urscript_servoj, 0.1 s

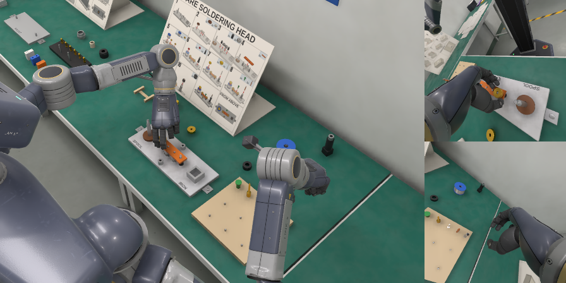R joints 75 75 -60 104 60 -91 31, 478 -395 192, 0 0 -100, 97 -26 0, 30, tips 15 24 124, 24 69 125, 6 69 125, -10 40 66, -22 39 59. L joints 4 82 -83 29 112 -106 -118, 539 54 58, 0 0 -100, 84 55 0, 33, tips 15 -23 124, 24 -71 125, 6 -71 125, -10 -41 65, -22 -39 59. Torso joints 503. Base. Camera -175 -587 1097, 56 37 -74, 54 -84 0
servoj([1.3176, 1.3170, -1.0436, 1.8162, 1.0515, -1.5909, 0.5369]) # right
rq_move(175) # right
set_thumb([0.015, 0.024, 0.124]) # right
set_index([0.024, 0.069, 0.125]) # right
set_middle([0.006, 0.069, 0.125]) # right
set_ring([-0.010, 0.040, 0.066]) # right
set_little([-0.022, 0.039, 0.059]) # right
servoj([0.0642, 1.4385, -1.4492, 0.5033, 1.9581, -1.8417, -2.0647]) # left
rq_move(167) # left
set_thumb([0.015, -0.023, 0.124]) # left
set_index([0.024, -0.071, 0.125]) # left
set_middle([0.006, -0.071, 0.125]) # left
set_ring([-0.010, -0.041, 0.065]) # left
set_little([-0.022, -0.039, 0.059]) # left
set_torso([0.503])
set_base([0.000, 0.000, 0.0000])

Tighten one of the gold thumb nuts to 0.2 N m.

rq_move(174) # right
set_thumb([0.014, 0.024, 0.124]) # right
set_index([0.024, 0.070, 0.125]) # right
set_middle([0.006, 0.070, 0.125]) # right
servoj([0.0672, 1.4508, -1.4406, 0.5077, 1.9592, -1.8553, -2.0565]) # left
set_thumb([0.015, -0.022, 0.124]) # left
set_middle([0.007, -0.071, 0.125]) # left
set_ring([-0.010, -0.040, 0.066]) # left
set_little([-0.021, -0.039, 0.058]) # left
set_base([0.000, 0.000, -0.0004])
